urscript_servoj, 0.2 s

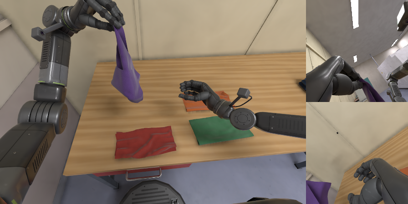R joints 81 76 -112 128 122 27 36, 438 -166 1016, 31 94 -14, 95 -31 0, 40, tips 15 19 124, 21 74 126, 4 74 125, -12 74 121, -28 76 109. L joints 67 11 -15 64 134 -93 -51, 466 49 1250, -41 -83 -37, 16 34 -93, 0, tips 15 -42 125, 20 -54 127, 5 -44 123, -12 -47 122, -28 -49 109. Torso joints 302. Base. Head -6 49. Camera 86 -9 1388, 63 -7 -77, -10 -99 0
servoj([1.4147, 1.3347, -1.9513, 2.2321, 2.1241, 0.4721, 0.6240]) # right
rq_move(149) # right
set_thumb([0.015, 0.019, 0.124]) # right
set_index([0.021, 0.074, 0.126]) # right
set_middle([0.004, 0.074, 0.125]) # right
set_ring([-0.012, 0.074, 0.121]) # right
set_little([-0.028, 0.076, 0.109]) # right
servoj([1.1749, 0.1930, -0.2683, 1.1111, 2.3419, -1.6261, -0.8935]) # left
rq_move(255) # left
set_thumb([0.015, -0.042, 0.125]) # left
set_index([0.020, -0.054, 0.127]) # left
set_middle([0.005, -0.044, 0.123]) # left
set_ring([-0.012, -0.047, 0.122]) # left
set_little([-0.028, -0.049, 0.109]) # left
set_torso([0.302])
set_base([0.000, 0.000, 0.0000])
set_head([-0.1005, 0.8486])

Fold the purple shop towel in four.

rq_move(148) # right
set_index([0.021, 0.074, 0.125]) # right
set_ring([-0.012, 0.075, 0.121]) # right
set_little([-0.028, 0.077, 0.109]) # right
set_thumb([0.018, -0.068, 0.114]) # left
set_index([0.020, -0.035, 0.120]) # left
set_middle([0.004, -0.042, 0.122]) # left
